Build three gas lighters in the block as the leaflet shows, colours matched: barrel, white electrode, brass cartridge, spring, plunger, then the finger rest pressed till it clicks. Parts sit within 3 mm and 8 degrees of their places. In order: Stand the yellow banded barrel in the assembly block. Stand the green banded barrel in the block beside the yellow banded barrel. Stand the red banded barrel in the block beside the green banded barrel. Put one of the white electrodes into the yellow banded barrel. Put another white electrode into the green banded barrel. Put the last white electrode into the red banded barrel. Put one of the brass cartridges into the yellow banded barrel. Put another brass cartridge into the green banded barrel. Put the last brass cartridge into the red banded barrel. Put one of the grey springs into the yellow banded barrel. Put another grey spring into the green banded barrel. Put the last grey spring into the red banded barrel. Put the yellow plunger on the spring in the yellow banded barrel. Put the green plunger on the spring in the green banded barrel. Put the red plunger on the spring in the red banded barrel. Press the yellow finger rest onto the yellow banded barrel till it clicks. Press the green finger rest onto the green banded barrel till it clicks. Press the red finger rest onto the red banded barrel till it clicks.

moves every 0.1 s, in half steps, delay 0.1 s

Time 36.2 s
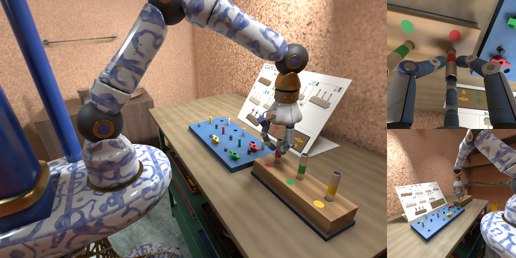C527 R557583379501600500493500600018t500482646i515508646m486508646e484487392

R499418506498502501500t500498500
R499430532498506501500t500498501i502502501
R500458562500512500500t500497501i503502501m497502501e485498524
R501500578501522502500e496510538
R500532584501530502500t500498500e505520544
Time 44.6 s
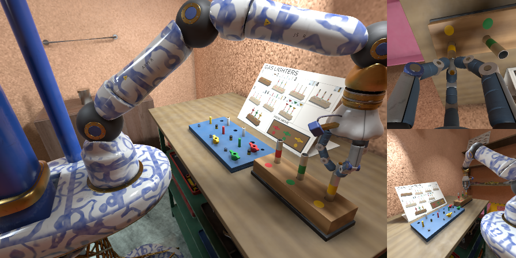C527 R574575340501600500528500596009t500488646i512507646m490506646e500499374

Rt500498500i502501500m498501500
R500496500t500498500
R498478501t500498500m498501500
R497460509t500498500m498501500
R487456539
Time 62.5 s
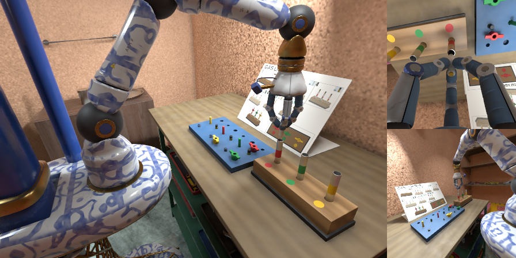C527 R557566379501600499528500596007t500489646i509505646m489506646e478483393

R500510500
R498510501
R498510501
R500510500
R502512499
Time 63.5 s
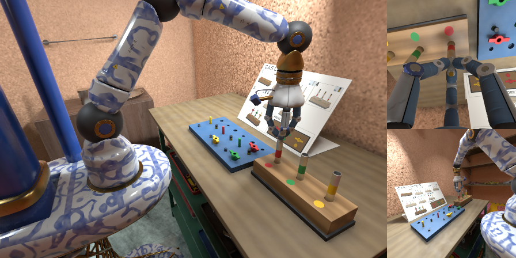C527 R557573379501600499528500596007t500489646i509505646m489506646e480485394

hold
hold
hold
R500500500t500506497i492495495m508495496
R500502500t500502499i497498499m503498499
Rt500499500i501500500m499500500
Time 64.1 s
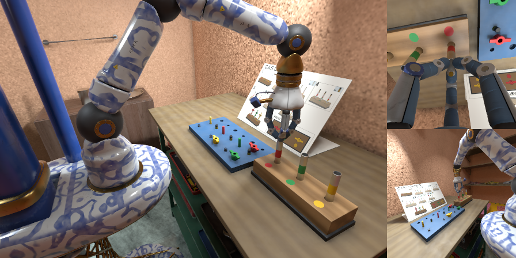C527 R557574379501600499528500596007t500488646i509505646m489506646e481485394

Rt500499500i501501500m499501500
Rt500498500i501501500m498501500
R498496501i501501500
R496484505
R493472512500502500500t500498500i503502500m498501500
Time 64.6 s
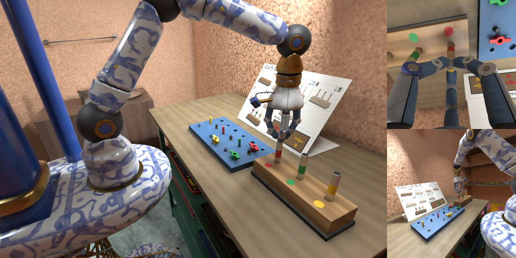C527 R556574379501600499528500596012t500486646i511506647m487507646e480485394

R488478525500510500500t500493500i507504500m494504500
R481494534502518499500i507504500m495503500
R481508534502526499500
R484514530503530501500
R484518530503534501500
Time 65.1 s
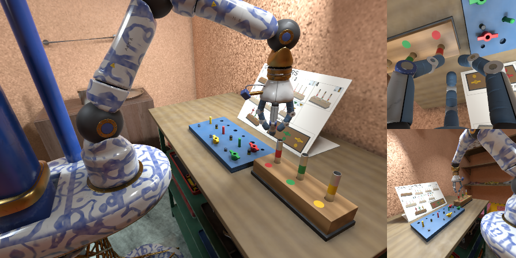C527 R553572386502600500542499591026t500479646i518510647m482510646e476482396

R484520527503534498500
R483520525503532498500
R486522526502532499500e491504523
R486524526502532499500m499500500e490506525
R486524526502534499500
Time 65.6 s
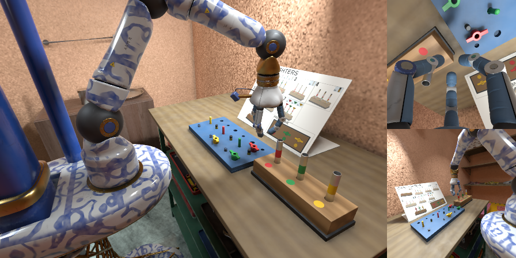C527 R549577394503600502567497574027t500479646i519511647m482511646e473482400

R486522523503534498500
R486524523504532499500
R486526523503532498500
R486528523502530499500
R486536523502522499500
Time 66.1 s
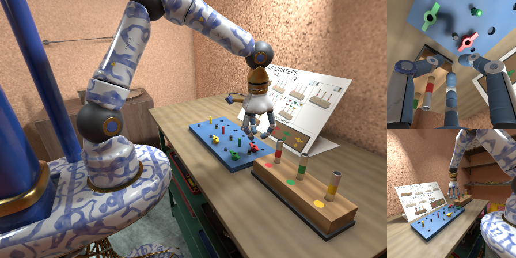C527 R545584400506600503587493550027t500479646i519511647m481511646e470483405

R486544526502514499500
R489544519
R493536512
R498522504
hold
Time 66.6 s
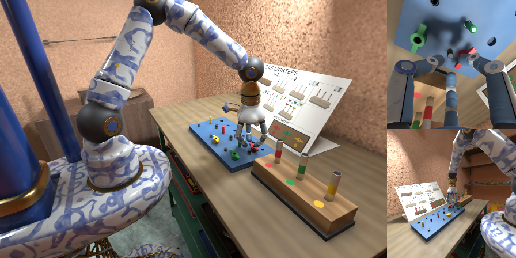C527 R542595405506600503590493542027t500479646i519511647m481511646e471487410

hold
hold
R496516498i499499500m501500500
R493534497t500503499i494497498m505497498
R496540498t500501500i498499500m502499500e516516513
R497534499t500501500i498499499m502499499
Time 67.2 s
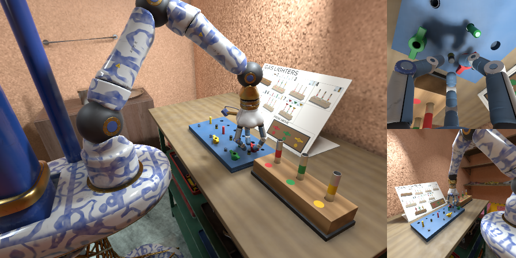C527 R542599405506600503590493542025t500479646i517510646m482510646e473488410

R500522500t500504499i495497498m505497498
R503510501t500503501i497498501m503499501
Rt500508501m507497501
Rt500502501i498499502m501500502
R503502501t500504500i496498500m503498500
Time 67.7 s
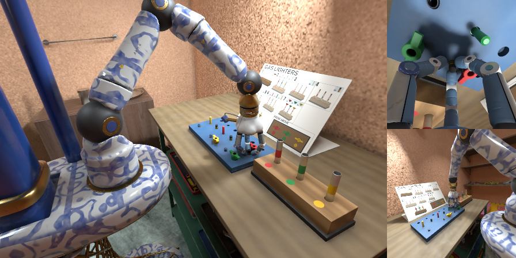C527 R542603405506600503590493542015t500484646i513507646m487508646e475490412

Rt500501499i497498498m502498498
R501498502t500506497i493496495m507496495
R500492500t500509496i489493493m512493493
R500480500t500509496i488493493
R500470500
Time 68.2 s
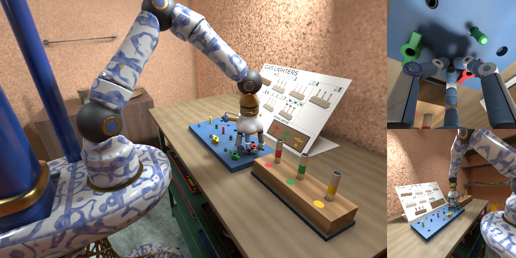C527 R542603405506600503590493542008t500488645i510506645m490506645e475490412

R500464500i489494494
R500464500
R500476500
R500492500
hold
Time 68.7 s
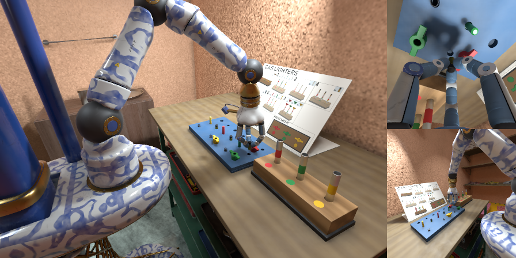C527 R542595405507600504590493542007t500488646i510505645m490506645e471486410

hold
R499480496
R500460486
R501444461
R501440435499500503500
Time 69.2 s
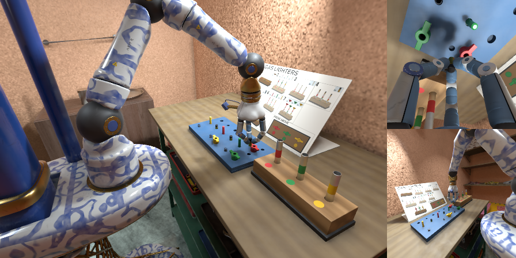C527 R542590403506600503590493542007t500488646i510505645m490506645e470484408

R501444413498500504500e493480464
R501454403e500486467
R505460399497500502500
R513464396495500503500t500509495i490494494
R526466397
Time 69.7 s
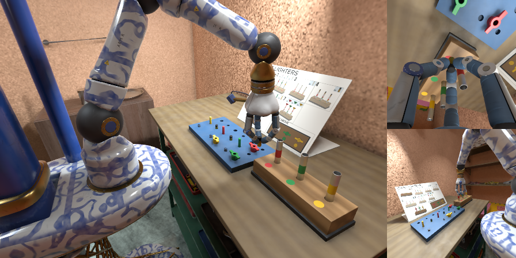C527 R543576379504600502591495542007t500488646i510505645m490506645e469479398

R539466403498500504500
R552464411498500504500
R565466420497500502500e567538478
R575468425497500502500
R581472430497500502500
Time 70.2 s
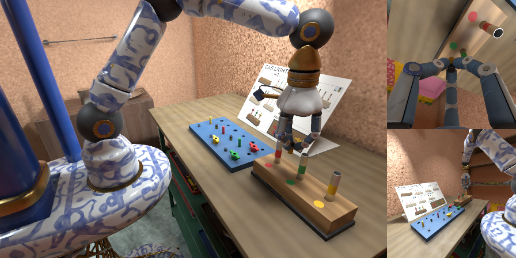C527 R556567354501600500591499542007t500488645i510506645m490506645e482485390

R578484437497500502500
R570496447
R550512463
R527524480
R512518492
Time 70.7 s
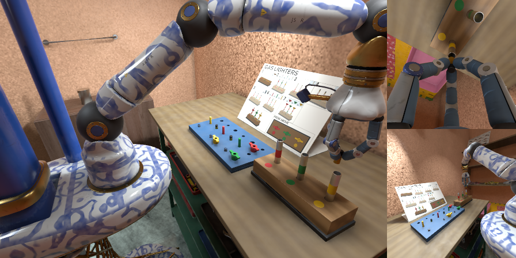C527 R573566340499600498591502542007t500488645i510506645m490506645e500499379

R504508499499500498500
hold
hold
hold
hold
R497506499501500497500
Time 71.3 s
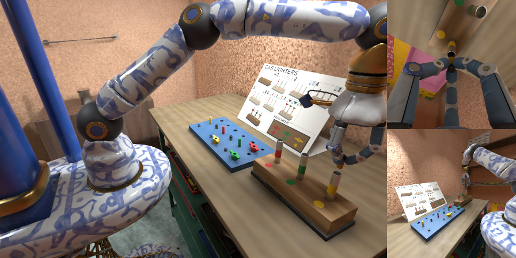C527 R574568340499600498591502542007t500488645i510506645m490506645e501501378

R497512499501500494500
R497514499
R498514501
R500512500
R500510500
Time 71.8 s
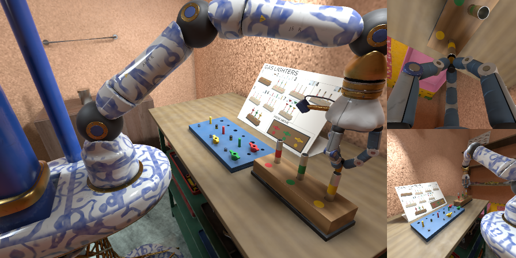C527 R573570340502600498591499542007t500488645i510506645m490506645e500500379

R500508500
R500508500
R500510500
R500512500
hold
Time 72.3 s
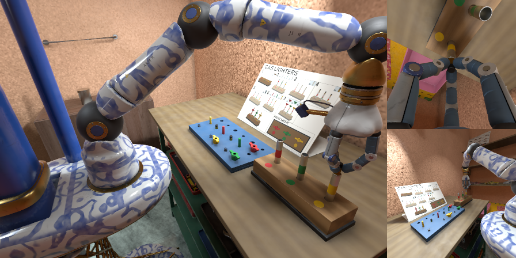C527 R573573340502600498591499542007t500488645i510506645m490506645e501500379

hold
hold
R499500498
Rt500507496i493496496m508495496
Rt500502499i497498499m503498499
R500502500t500499500i501500500m499500500
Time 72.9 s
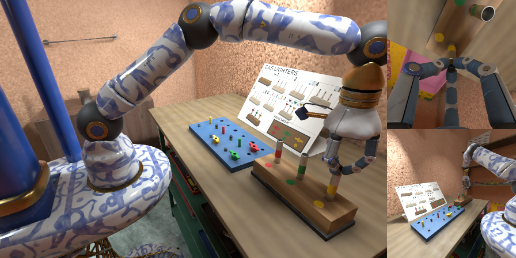C527 R573574340502600498591499542007t500488645i510506646m490506645e501500379

Rt500499500i501501500m499501500
Rt500498500i501501500m498501500
Ri501501500
R498496501
R493480507t500499500i502501500m499501500e493492512
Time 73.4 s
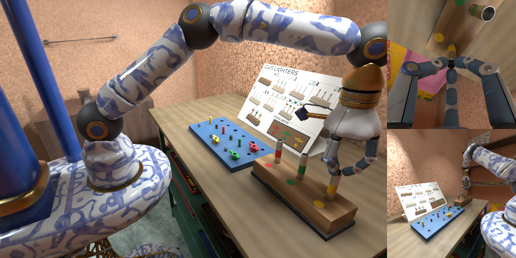C527 R573574340502600498591499542012t500486646i512507646m488507646e501501379

R483466518t500497500i503502500m497502500
R462468541t500493501i506504501m494503501
R442480562m494503501
R428496576
R424508581501502502500i502501500
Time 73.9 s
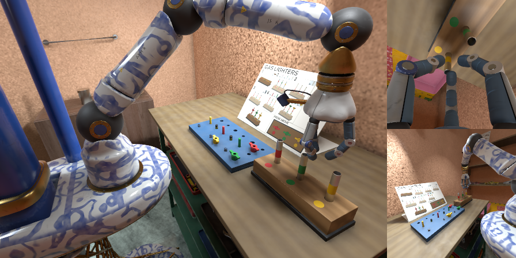C527 R564568350503600498591498542025t500479646i517510647m482510647e493492386

R423518584e427460545
R427522586
R434524589
R439524593501500504500
R446524597
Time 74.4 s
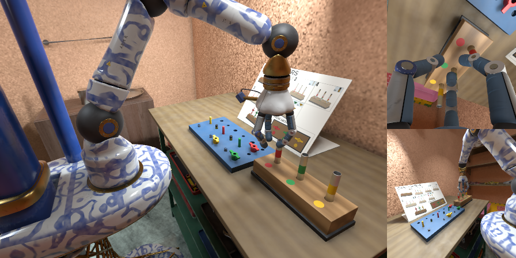C527 R545574373502600498591498542027t500478647i519511647m481511647e473481396

R456524601e459492532
R462524603501502502500e466500536
R471524605e474506536
R478524610e483512540
R484524611504500502500e490516543
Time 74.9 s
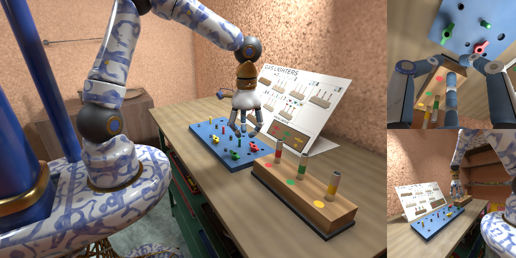C527 R534580400501600498591500541027t500478647i519511647m481511647e462480405

R488528610
R491532604
R491536592
R492538575
R495538551
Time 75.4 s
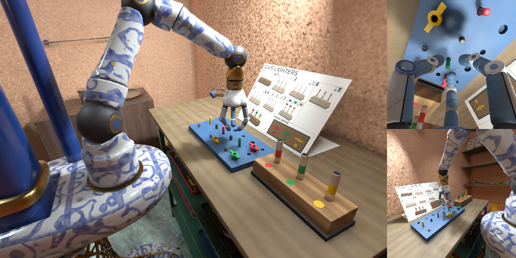C527 R531589427500600499591500541027t500478647i519511647m481511647e461486417

R497534528
R499522513
hold
hold
hold
hold
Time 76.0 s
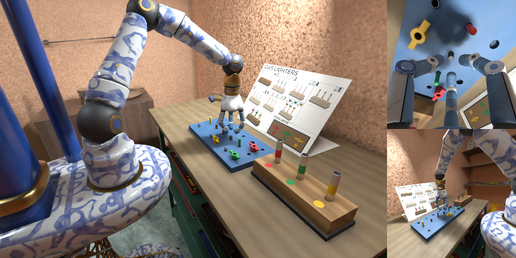C527 R531595433500600500591500541027t500478647i519511647m481511647e462490421

R501518497t500503500i498498500m502499500
R502536496t500503499i496497498m504498498e510518515
R502540496t500502500i498499500m502499500
R500534500t500502499i497498499m504498499
R499522498500502500500t500505498i493496497m507496497
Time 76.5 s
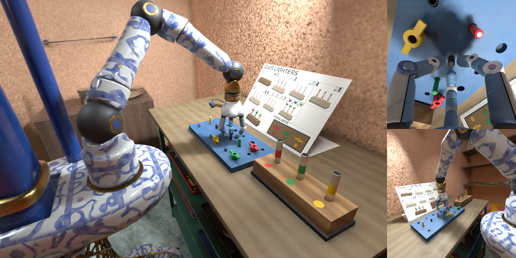C527 R531602432500600500591500541022t500481646i516509646m484509646e464493424

R499510498t500504500i497498500m503498500
Ri498499501m502499501
R500500500t500501502i499500502m501500502
Rt500503501i498499501m503498501
Rt500504500i497498500
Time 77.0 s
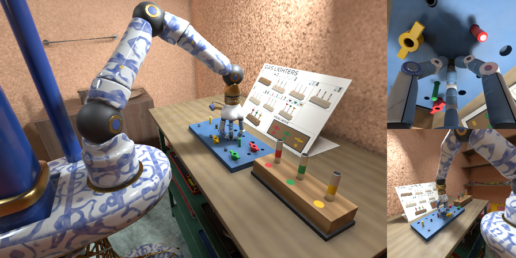C527 R531604432500600500592500540013t500485646i512507646m488507646e465494424

R500498500t500503498i496498498m504498498
R500492500t500506497i491495495m508495495
R500480500t500510495i487492492m512493492
R500470500
R500464500
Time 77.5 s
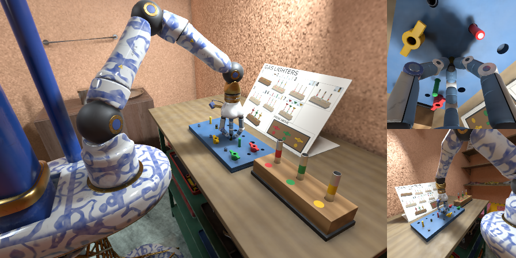C527 R531601432500600500592500540007t500488646i510506646m491505645e464493424

R500464500m510495494
R500476500
hold
hold
hold
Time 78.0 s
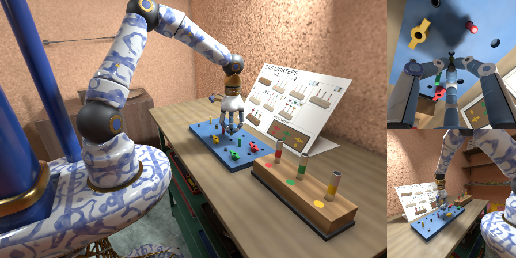C527 R531595432500600500592500540007t500488646i510506646m491505645e462490422

R503480493
R508460483
R519446459
R531442437e508480468
R539444417e516484466
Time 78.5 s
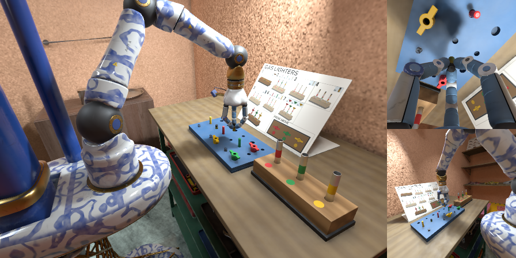C527 R534587427500600500592500540007t500488646i510506646m491505645e462487418

R542450408e524488463
R545458404i489491492e531492463
R546462403e536498467
R547464400e539502468
R547466400e540504467
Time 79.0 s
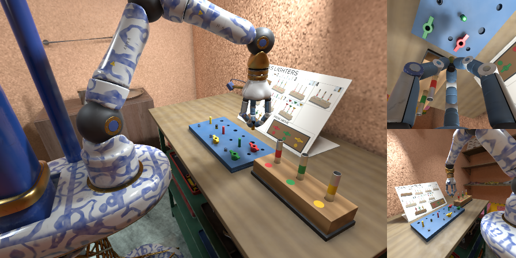C527 R545574402500600500592500540007t500488646i510506646m491505645e468484408

R545468401498498501500e545508466
R545468401e546512465
R548470402e550516463
R548474402e550520460
R544484409e549524461
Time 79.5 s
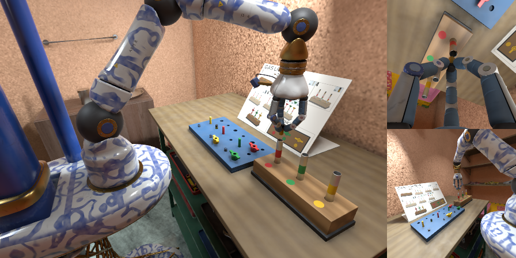C527 R559565373499600500591501541007t500488646i510506645m491505645e483488397

R536494419e544524464
R525508443
R516520466
R508516483
hold
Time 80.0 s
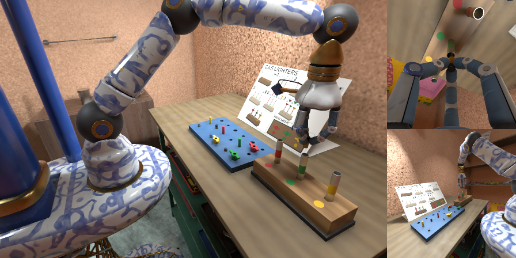C527 R565567359499600500591501541007t500488646i510506645m491505645e491492391

R500500500
hold
hold
R498508501497500499500
R498514501496500501500
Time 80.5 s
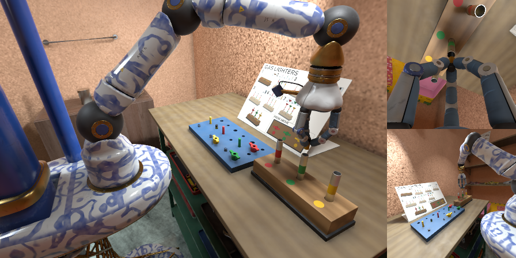C527 R565568359499600499591501540007t500488646i510506645m491505645e492493391

R498516501
R500514500t500509495i489491493m509496495
R500510500
R500508500
R500508500
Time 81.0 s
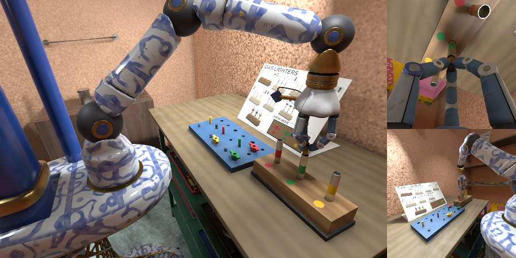C527 R565571359499600498591502540007t500488646i510506646m491505645e492494392

R500510500
R500512500
R500512500
R500508500
hold
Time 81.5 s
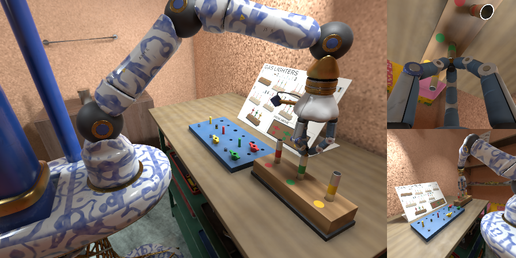C527 R565574359499600497591502540007t500488646i510506646m491505645e493494392

hold
hold
R500500500t500505498i494495497m505498498
Rt500501500i499500500m501500500
Rt500499500i501500500m499500500
R500500500t500498500i501501500m499501500
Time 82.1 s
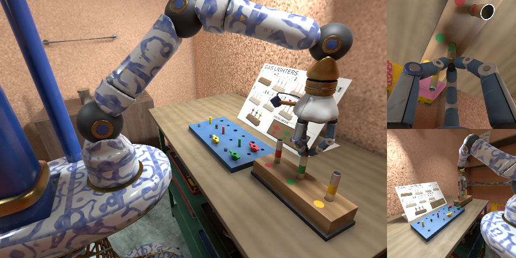C527 R565574359499600498591502541009t500487646i511507646m491506646e493494392

Rt500498499i502501499m498501499
R498498501
R495484508
R490470521t500499501m498501501
R478470547t500498501i501501501m497501501
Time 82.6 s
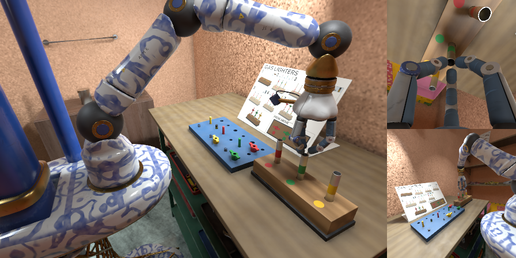C527 R565572360499600498591502541013t500485645i513508645m489507645e492494392

R468478571t500495501i504502501m495503501
R460492588t500494500i506503501m494504501e452478543
R456506593m495503501e451482546
R456514598
R455518596
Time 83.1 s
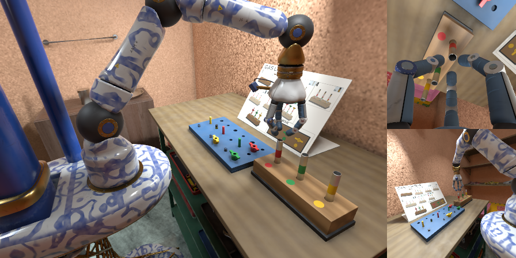C527 R555570381499600497591502541026t500479646i518511647m482510647e480487401

R455520596
R455520596503500501500
R456520598e460496533
R455522596e461500535
R455522596e464502533
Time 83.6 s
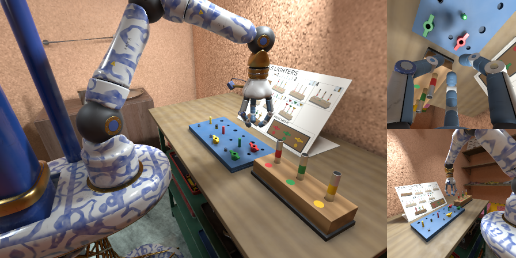C527 R543575407500600498591501541027t500478646i519511647m482511647e468484409

R455522596e466504529
R455522596503500501500e469506530
R456522598e470510531
R457522595e471512533
R457524595e474516534
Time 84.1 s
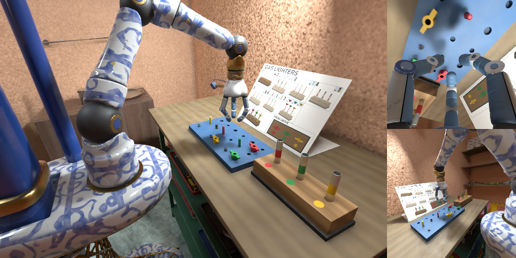C527 R532581433500600499591501540027t500478646i519511647m482511647e459486418

R458526592502500499500e476518532
R461530587e479522533
R465534575e483524533
R471538562
R481536544
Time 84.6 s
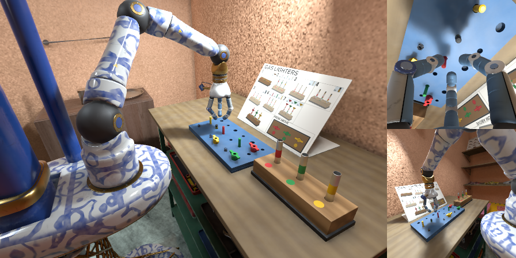C527 R521590456500600499591500540027t500478646i519511647m482511647e453492427

R489532524
R497518509
R499506503
hold
hold
R499516498t500502500i497499500m502499500
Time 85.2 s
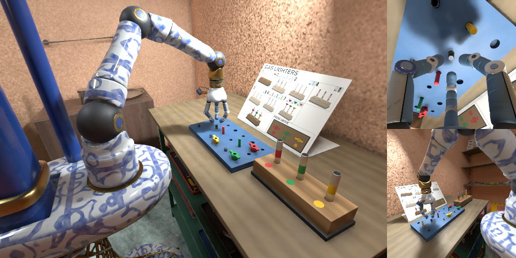C527 R519595460500600500591500540027t500478646i519511647m482511647e453495431

R499534498t500502499i496498498m504498498
R499540498t500506498i492495496m508495496
R501534497t500504500i497498500m503498500
R501520497t500508501i494496501m501499501
R500510500t500507501i500500502m500500502
